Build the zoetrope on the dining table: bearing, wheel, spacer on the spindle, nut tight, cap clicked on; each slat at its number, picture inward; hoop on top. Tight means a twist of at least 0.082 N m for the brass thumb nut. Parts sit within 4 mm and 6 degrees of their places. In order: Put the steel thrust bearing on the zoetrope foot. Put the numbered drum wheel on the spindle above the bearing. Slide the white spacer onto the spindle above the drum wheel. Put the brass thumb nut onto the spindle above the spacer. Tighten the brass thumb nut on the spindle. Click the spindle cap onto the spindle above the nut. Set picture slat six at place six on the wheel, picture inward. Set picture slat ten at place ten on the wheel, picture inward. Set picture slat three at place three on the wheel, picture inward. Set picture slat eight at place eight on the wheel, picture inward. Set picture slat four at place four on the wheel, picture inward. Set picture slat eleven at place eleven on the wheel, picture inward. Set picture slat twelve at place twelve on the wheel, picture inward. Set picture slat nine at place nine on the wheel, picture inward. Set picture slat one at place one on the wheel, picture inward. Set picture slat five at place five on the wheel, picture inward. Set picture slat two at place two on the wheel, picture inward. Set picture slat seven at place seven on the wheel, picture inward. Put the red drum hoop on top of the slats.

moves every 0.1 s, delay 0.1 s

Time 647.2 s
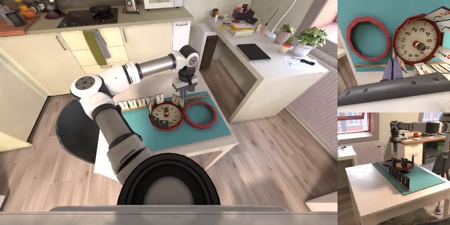C554 R520625364500600500409500459002e443569318 E500554

R500504500
hold
hold
hold
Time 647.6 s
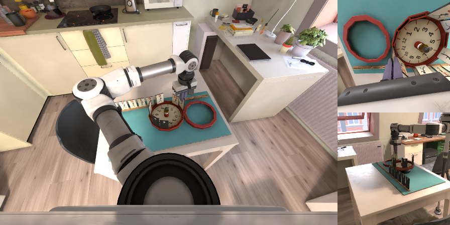C554 R520628364500600500409500459002e443570318 E500554

R499500499
R498502499
R497503499
R498504499
R499505499
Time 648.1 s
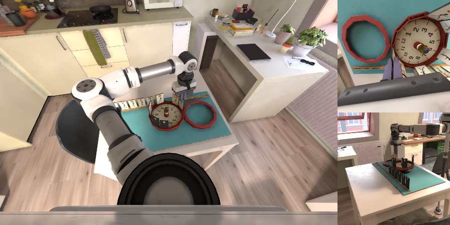C554 R519629363500600500409500459002e442571317 E500554

R499506499
R499506500
R500506500
R500506500
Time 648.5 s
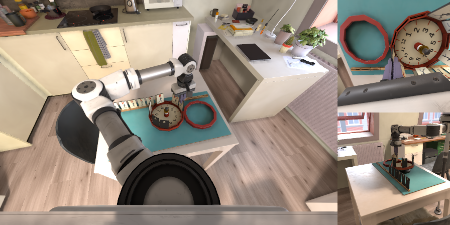C554 R519631363500600500409500459002e442572317 E500554

R500508500
R500511500
R500512500
R500513500
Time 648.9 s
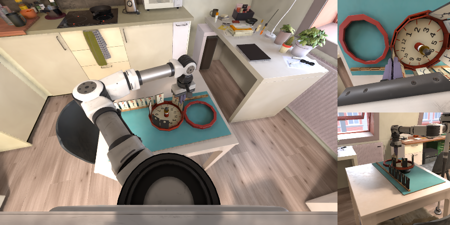C554 R519633363500600501409500459002e442573317 E500554

R500514500
R500514500
R500514500
hold
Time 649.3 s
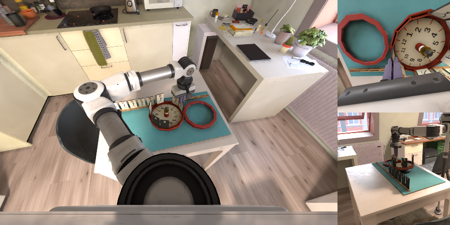C554 R519635363500600501409500459002e442573317 E500554

R500511500
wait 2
R500508500499500500510
R500505500499500500508
R500502500
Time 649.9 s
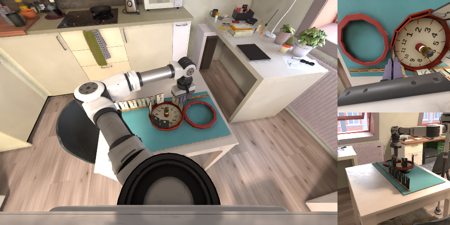C554 R519635363500600500409500459002e442574317 E500554

R500499500500500500507
R500495500
R500496499500500500530
R500492500
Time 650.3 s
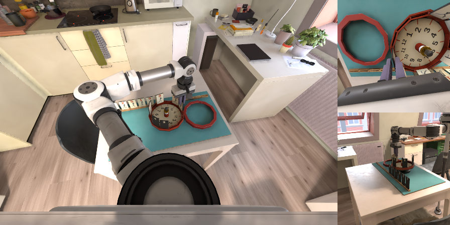C554 R519634363500600500409500459016e442573317 E500554

R500485501
R500479500500499500500
R498478501500498500500
R492482505500492500500
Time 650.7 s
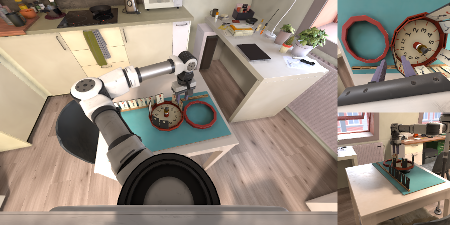C554 R519627363500600500409500458040e442570317 E500554

R484489509500483500500
R473493515500472500500e489499490
R463495521500462500500
R456497526500454500500
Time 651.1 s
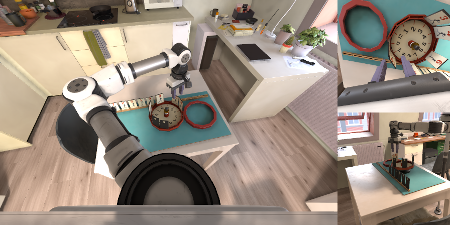C554 R510623368500600500426500432040e440568315 E500554

R452497528500451500500
R453497527500451500500
R456499525500455500500
R466506520500464500500
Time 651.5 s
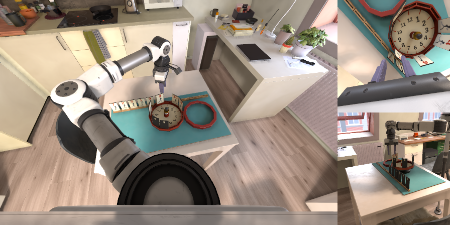C554 R491621379500600500488500401040e435566310 E500554

R475515514500474500500
R486528508501486501500
R494537503501494501500
R500541500
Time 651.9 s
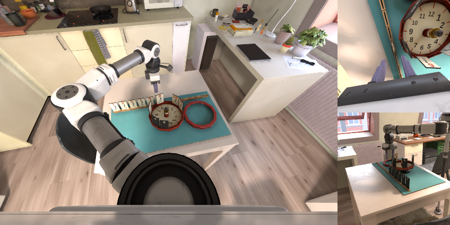C554 R481630385500600500521500402040e434569309 E500554

R501539500
R500531500
R500522500
R500512500
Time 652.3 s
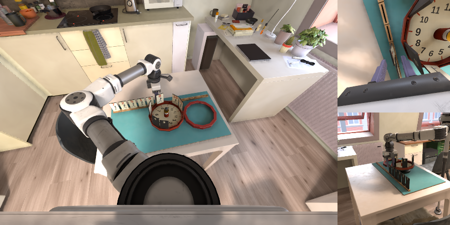C554 R481644385500600500522500402040e434576309 E500554

hold
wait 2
R500501500500500500484
R500503500500500500460
R500503500
